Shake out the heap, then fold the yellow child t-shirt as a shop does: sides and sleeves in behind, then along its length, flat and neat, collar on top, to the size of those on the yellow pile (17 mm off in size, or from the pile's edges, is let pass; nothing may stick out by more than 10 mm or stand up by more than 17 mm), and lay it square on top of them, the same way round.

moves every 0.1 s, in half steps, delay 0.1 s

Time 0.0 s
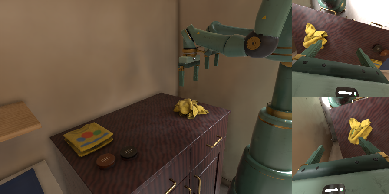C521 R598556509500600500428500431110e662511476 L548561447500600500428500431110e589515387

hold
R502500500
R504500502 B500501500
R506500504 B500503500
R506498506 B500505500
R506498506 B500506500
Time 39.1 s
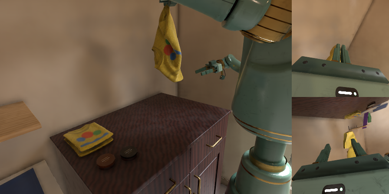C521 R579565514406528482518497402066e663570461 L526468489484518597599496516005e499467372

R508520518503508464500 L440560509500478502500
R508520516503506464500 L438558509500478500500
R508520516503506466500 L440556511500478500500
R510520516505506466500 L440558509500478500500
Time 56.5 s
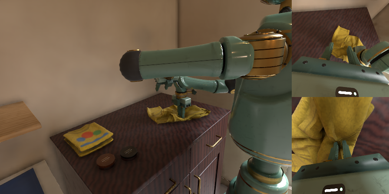C521 R545622475500600500553500415012e616577475 L516573468478574563595500533044e490524371

R500498500500500500497
hold
R500500500500500500497
hold
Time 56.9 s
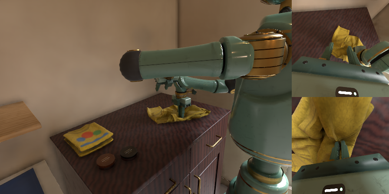C521 R545622475500600500553500415003e616577475 L516573468478574563595500533044e490524371

hold
hold
R502496500
R502488500
R502480500
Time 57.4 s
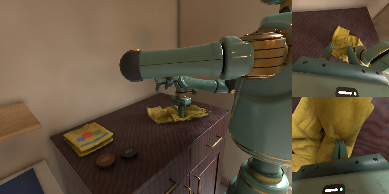C521 R545622475500600500553500415003e616577475 L516573468478574563595500533044e490524371

R502476502
R506474502
R522476507500504500500
R540478513500506500500
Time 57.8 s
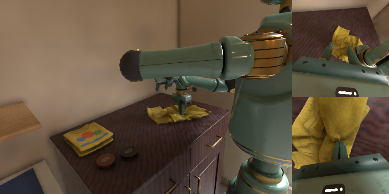C521 R545617475500600500553500415002e617576477 L516573468478574563595500533044e490524371

R550478515500506500500
R550478517500506500500
R548480515500508500500e543486543
R550480515500508498500e543480547
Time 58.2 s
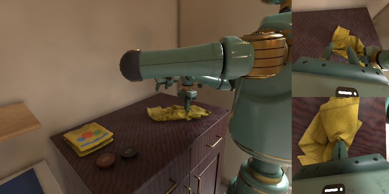C521 R554612478499600500549501413002e625577483 L516573468478574563595500533044e490524371

R550478517500508498500e543474549
R548480515498506498500e541472547
R530488509e527478531
R512496502
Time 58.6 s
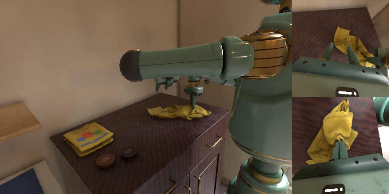C521 R564608481499600501544501410002e634572492 L516573468478574563595500533044e490524371

hold
hold
hold
L498528510490492494488
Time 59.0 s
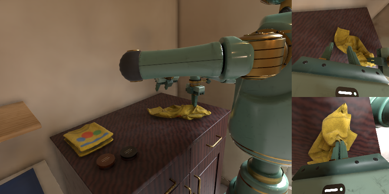C521 R566608481500600500544500410002e635571494 L516573468478574563595500533044e490524371

L495556522482484488500
L493572528478478487500
L493570526476478487500
L493568524476480487500
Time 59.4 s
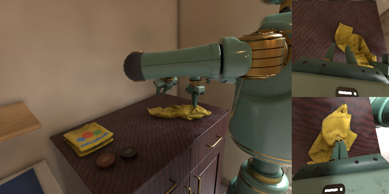C521 R566608481500600500544500410002e635571494 L515583472478582553591498542032e493526379

L493568524476480487500
L495568524478480489500
L497568526478480489500
L495568526478480487500
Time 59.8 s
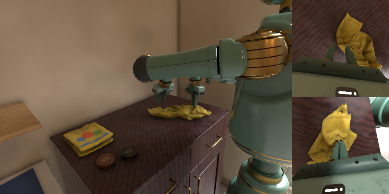C521 R566608481500600500544500410002e635571494 L513598477480592534583498555032e499531392

L495562524478480487500
L496538514486488492500
hold
L500500498
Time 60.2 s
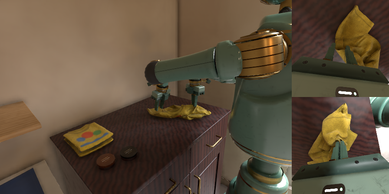C521 R566608482500600500544500410002e635571494 L512610482485597518576500565032e508537403

hold
hold
hold
L498518502
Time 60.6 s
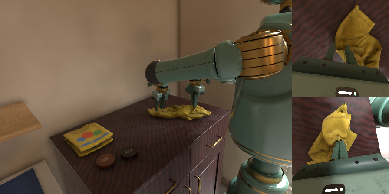C521 R566608481500600500544500410002e635571494 L512610482485597518576500565032e508537403

L498536502
L498546502
L496544500
L498536500
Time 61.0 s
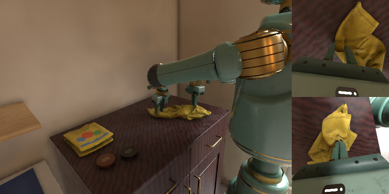C521 R566608481500600500544500410002e635571494 L511616482485597518576500565032e510541404

L500526500
L502520500
L500518498
hold
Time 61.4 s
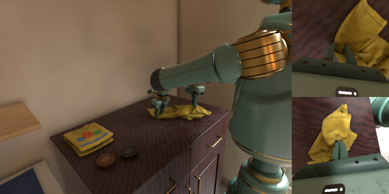C521 R566608481500600500544500410002e635571494 L511622482485597518576500565032e512545404

L500506498
hold
hold
L500504498
L500502498
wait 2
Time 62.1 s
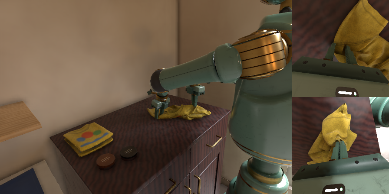C521 R566608481500600500544500410002e635571494 L511623482485597518576500565032e512545404

L500502500500498500497
hold
L500502498500500500497
hold
L500502498500500500497
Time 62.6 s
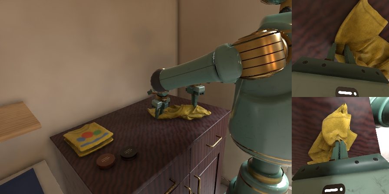C521 R566608481500600500544500410002e635571494 L511623482485597518575499566026e512545404

hold
L500502498500500500497
hold
L498502498498500500497
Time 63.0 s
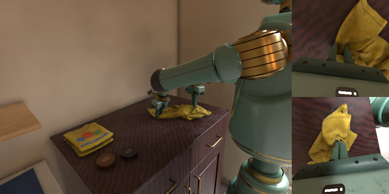C521 R566608481500600500544500410002e635571494 L511623482485597519576499565021e512545404

hold
L500502498500500500497
hold
L500502498500500500497
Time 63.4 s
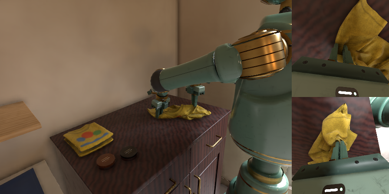C521 R566608481500600500544500410002e635571494 L511623482485597518576499565016e512545404

hold
L500502500500500500497
hold
L498502498500498500497
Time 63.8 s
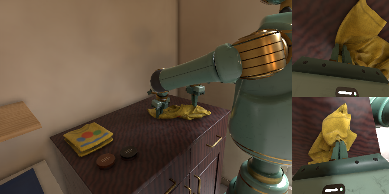C521 R566608481500600500544500410002e635571494 L511623482485597519576499565012e512545404

hold
L500502498498500502497
hold
L500502498500500500500
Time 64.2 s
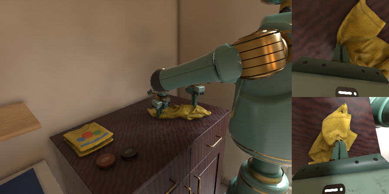C521 R566608481500600500544500410002e635571494 L511623482484597518575500566004e513545404

hold
hold
hold
hold
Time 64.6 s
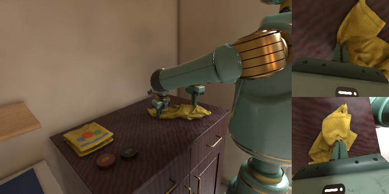C521 R566608481500600500544500410002e635571494 L511623482484597519576500566004e512545404

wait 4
R498492506500498500500 L496486492500488500500
R496486510500496500500 L494468486500476500500
R494482512502494500500 L494456484500472500500e482464496
R496484510500494500500 L496454484498472500500
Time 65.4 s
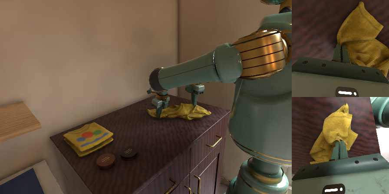C521 R565606483500600500546500411002e634570495 L510620481483597517570500572004e511543403

R496484510500494500500 L494454484498470500500
R494484512502494500500 L496456484500470500500
R492480514504494504500 L498460484504470498500
R490476514508494506500 L498464484510468496500
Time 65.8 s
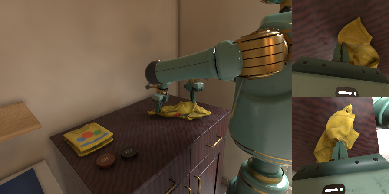C521 R564603485500600501549500413002e633567496 L510611478480597513553499585004e507536402

R490472516510494508500 L500466484512466494500
R490472516510494508500 L502466484512466494500
R490474516508494508500 L502466484512466494500
R488474516510492506500e498480516 L500466484514466494500
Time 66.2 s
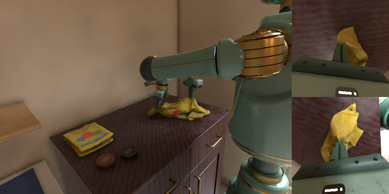C521 R562598488495600506553508416002e633565498 L509604475480597516531491594004e503532398

R488474516510492506500e498478516 L500466484514466494500
R488474516510494508500 L500466486512468494500
R490474516510494508500 L500466486512468494500
R490472516510494508500 L500466484512466496500
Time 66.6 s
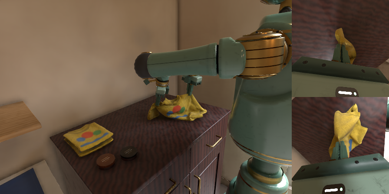C521 R559592492489599513557517419002e632562500 L509597471479596521507480598004e499527393

R488472516510494508500 L500466484512466496500
R488472516510494508500 L500466484512466494500
R490474516510492506500 L500466484514466494500
R490474518510492506500 L500466484514466494500
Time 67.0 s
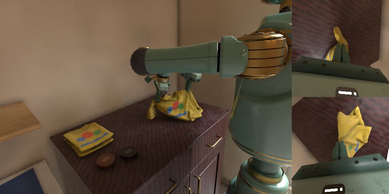C521 R557587495483597519559525423002e632560501 L509590468477594525483471594004e496523388

R488472516508494508500 L500466484512466494500
R488472516510494508500 L500466484512466494500
R490472516510494508500 L500466484512466496500
R490472516510494508500e496502498 L500466484512468496500
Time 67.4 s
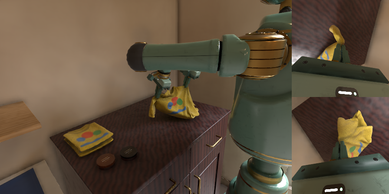C521 R555581499478594525561533429002e631559502 L509583465475593528459464583004e494519384

R488472516510494508500 L500466484512468494500
R488468514510494508500 L500462486514470496500
R492444510514494514500 L498440492518482504500
R498418508518494520500 L496416498520496514500e497452478
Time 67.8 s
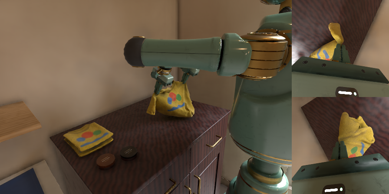C521 R552575502471591530562542434002e631558502 L509576462471591531440458568004e493514381

R500404506521494524500 L496404500522504519500
R500402504523494523500e498474514 L496402500525506521500
R498404504523496521500e494474514 L494404502524504519500
R496402504521496522500e492470512 L494400502522504519500
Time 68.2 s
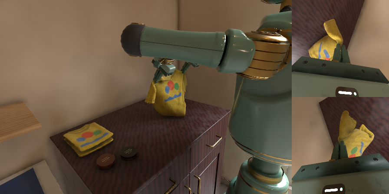C521 R552557504456580541557560444003e632553505 L508557462461580545446441559004e492505375

R498400504521494524500e494470510 L496400502522506519500
R500400502521494524500e492472508 L498400502525506521500
R500400502521496524500e490472508 L498400500524504519500
R500398502521496524500e488472506 L496400500524504519500
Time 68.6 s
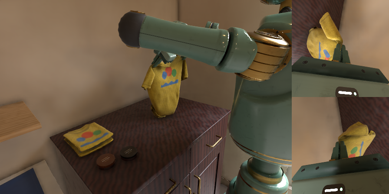C521 R551537505443565550548576456003e630547507 L507536462453565559457424550004e493498369

R500400502521494524500e488474504 L496402500522504519500
R500400502523494523500e488476502 L496398502525506521500
R500400502523496523500e486476502 L498398500525506521500
R500406502521496522500e488476502 L498406498522504519500
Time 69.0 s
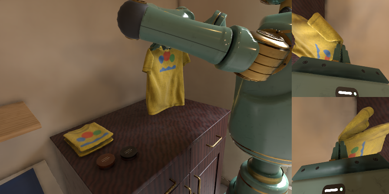C521 R551515505431547556536588470003e628541508 L506515462447547570471412537003e494493365

R500440500512496514500e492486500 L498440498514502512500
R502476500 L500476500
hold
hold
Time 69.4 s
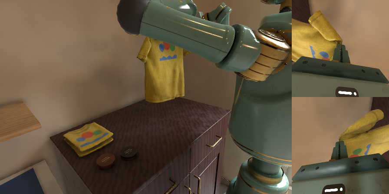C521 R551502505426534558527594479003e626537509 L506503462445535576479406528003e494491362

hold
R498450510 L490452502
R496410520 L480412504
R498426514 L486426502
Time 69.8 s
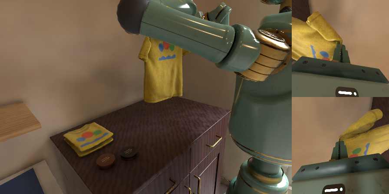C521 R551499506426534558527594479003e625535509 L505499463445535576479406528003e495490362

R494480510500500498500 L490480506498500500500
R467544537492502488500e486528490 L467544535488500492500
R441586563484502480500e484544486 L439586561480500484500
R451572551486500484500e488532488 L449572551484500486500
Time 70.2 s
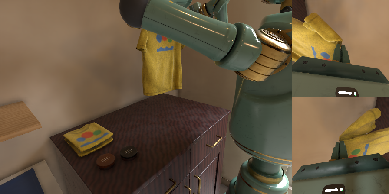C521 R548493511427538557530593477003e622530509 L501493466446538575478408531003e495488363

R488518514498500496500e498510498 L484520514496500496500
R543432457514500518500e506478506 L543432455518500514500
R580374418527500533500e514454514 L578374416535500525500
R564400434521500526500e510456510 L562398433529500521500
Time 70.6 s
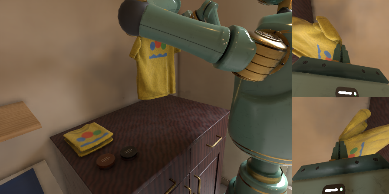C521 R544498515428541556533591475003e621532508 L497498470447542574475409534003e495490365

R518472482506500508500e498488500 L516474482508498506500
R455566547486500482500 L455566547482498486500
R422622584475500467500 L422624582465500475500
R443598563479502474500 L441598561474500481500
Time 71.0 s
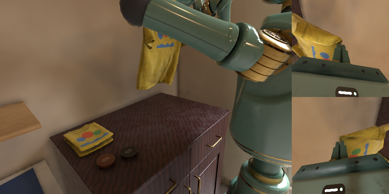C521 R549490509426533558526594480003e622529509 L502490464444533576480406527003e496487362

R486530516494500492500 L484530514492500494500
R539442459512500514500 L537440459514500512500
R566392430523500527500e508462510 L564392430529500521500
R551416447517500522500e500470504 L551416447522500515500
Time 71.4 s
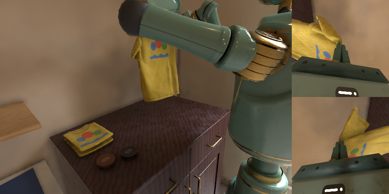C521 R544498515428542556533591474003e622532508 L497498470447542573475409534003e495490366

R518472484e498494500 L516474482508500506500
R484536518498502498500e504528498 L482536518498500498500
R473572531496502494500 L471572531494500496500
R480564520 L482566520
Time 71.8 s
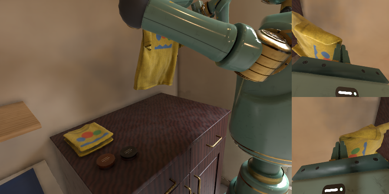C521 R550490509425532558525595480002e622530509 L502490464445532577481405525003e495488362

R496536504 L496538504
L504514496500500500500
R504502498
hold
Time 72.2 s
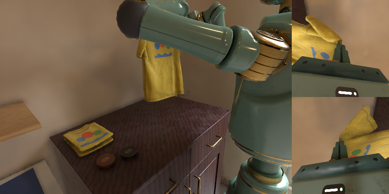C521 R547500512426534558527594479003e624537508 L500500467445534576480406527003e493493363

hold
hold
hold
hold
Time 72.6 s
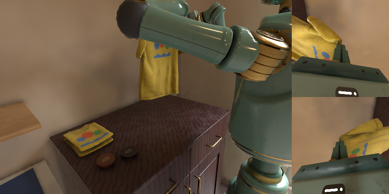C521 R547500512426534558527594479003e624537508 L500500467445534576480406527003e493493363

hold
hold
R502498500 L500498498
R502498500
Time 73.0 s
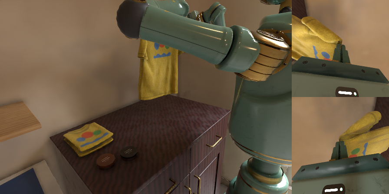C521 R547500512426534558527594479003e624537508 L500500467445534576480406527003e493493363

hold
hold
hold
hold
